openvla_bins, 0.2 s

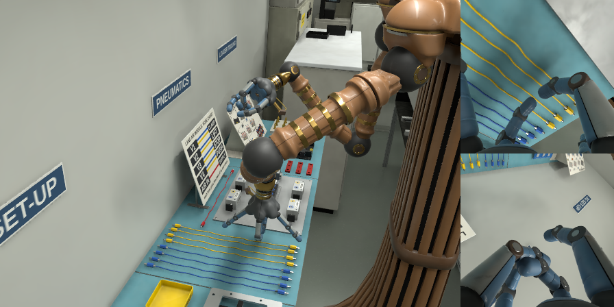R 21 -157 1572, -75 57 -35, -28 -74 -62, 0, tips 0 17 151, 30 0 179, 0 -19 118, -30 0 179. L 119 318 1660, -2 90 44, 27 -42 87, 12, tips 0 16 163, 146 0 157, 0 -16 162, -146 0 157. Base. Camera 1071, 2 -90 -44

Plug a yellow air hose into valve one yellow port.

136 152 129 123 134 125 0 128 128 126 128 128 128 128 128 128 128 128 128 128 128 128 128 128 128 16 128 128 128 128 128 128 128 128 128 128 128 128 128 128 128
